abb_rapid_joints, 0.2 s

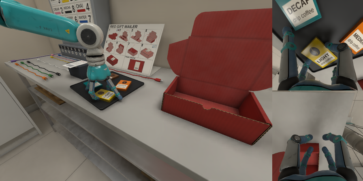R joints 73 57 -66 109 -93 90 111, 439 -219 943, 0 0 -100, -71 71 0, 40, tips 0 -26 123, 26 0 123, 0 27 123, -26 0 123. L joints 47 73 -64 112 -105 75 58, 392 355 815, 0 0 -100, 99 14 0, 52, tips 0 34 123, 84 0 118, 0 -32 122, -84 0 118. Torso joints 440. Base. Head 31 32. Camera 153 47 1055, 73 45 -52, 52 -85 0
T_ROB_R: MoveAbsJ [73.3,57.3,-66.0,108.6,-92.5,90.0,110.7], vmax, fine, tool0;
T_ROB_R: g_MoveTo 39.8;
T_ROB_R: Set_thumb [0.0,-26.4,123.1];
T_ROB_R: Set_index [26.4,0.0,123.4];
T_ROB_R: Set_middle [0.0,26.8,123.4];
T_ROB_R: Set_ring [-26.5,0.0,123.1];
T_ROB_L: MoveAbsJ [47.4,72.8,-63.7,112.3,-105.1,74.6,58.1], vmax, fine, tool0;
T_ROB_L: g_MoveTo 52.3;
T_ROB_L: Set_thumb [0.0,33.7,122.5];
T_ROB_L: Set_index [84.0,0.0,118.1];
T_ROB_L: Set_middle [0.0,-32.0,122.1];
T_ROB_L: Set_ring [-84.0,0.0,118.1];
Set_torso [439.6];
Set_base [0.0,0.0,0.0];
Set_head [31.5,31.6];

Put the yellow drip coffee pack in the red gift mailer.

T_ROB_R: MoveAbsJ [73.3,57.2,-66.0,108.5,-92.5,90.1,110.7], vmax, fine, tool0;
T_ROB_R: g_MoveTo 39.9;
T_ROB_R: Set_index [26.5,0.0,123.3];
T_ROB_R: Set_middle [0.0,26.7,123.5];
T_ROB_R: Set_ring [-26.1,0.0,122.9];
T_ROB_L: MoveAbsJ [47.2,72.7,-63.8,112.2,-105.2,74.5,58.0], vmax, fine, tool0;
T_ROB_L: g_MoveTo 37.4;
T_ROB_L: Set_thumb [0.0,19.9,118.5];
T_ROB_L: Set_index [85.6,0.0,116.9];
T_ROB_L: Set_middle [0.0,-12.6,116.1];
T_ROB_L: Set_ring [-85.6,0.0,116.9];
Set_head [31.3,31.6];
